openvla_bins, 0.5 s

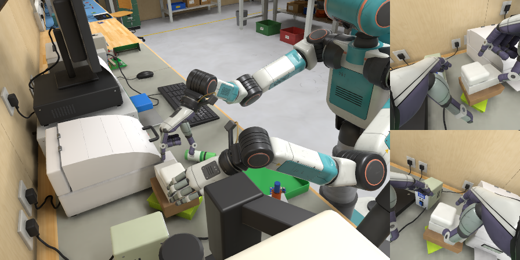R -52 69 846, 10 98 18, -92 16 -35, 44, tips 15 4 120, 15 91 121, 7 36 87, -8 32 78, -18 32 70. L -2 142 789, -19 46 87, 91 -24 33, 93, tips 15 20 118, 21 -116 111, 4 -120 112, -12 -121 110, -29 -115 87. Camera 1567, -9 -83 -55

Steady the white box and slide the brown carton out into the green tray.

123 130 126 128 132 129 177 127 119 129 128 138 125 128 128 128 128 128 128 128 128 128 123 130 130 127 130 130 255 127 141 123 128 122 126 128 126 128 128 128 128 128 128 128
